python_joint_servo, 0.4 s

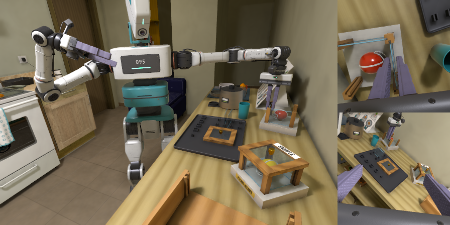R joints 62 45 -17 114 -59 83 -40, 372 -87 371, 0 92 -39, 94 14 32, 128. L joints 92 102 -85 85 -88 94 -54, 299 644 93, 6 -4 -100, -61 -79 0, 13. Torso joints 372. Base. Camera 1119 136 446, -92 0 -39, 2 100 -6
right.servo_j([1.083, 0.781, -0.300, 1.984, -1.031, 1.456, -0.695])
right.gripper.move(0.128)
left.servo_j([1.598, 1.781, -1.483, 1.486, -1.531, 1.642, -0.943])
left.gripper.move(0.013)
torso.move(0.372)
base.move(0.000, 0.000, 0.000)

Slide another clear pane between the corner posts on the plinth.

left.servo_j([1.606, 1.774, -1.439, 1.481, -1.538, 1.693, -0.939])
